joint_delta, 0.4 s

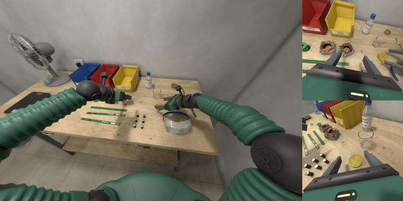R joints 23 18 30 107 58 35 85, 581 -12 237, 46 64 -62, 82 -58 1, 85. L joints 97 38 117 114 128 -46 27, 532 222 323, 68 -10 -73, -15 -99 0, 80. Torso joints 471. Base. Head 6 46. Camera 113 9 740, 69 7 -72, 10 -100 0

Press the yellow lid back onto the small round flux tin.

R504546512506532466441493 L501501502501500500500500 B500500500
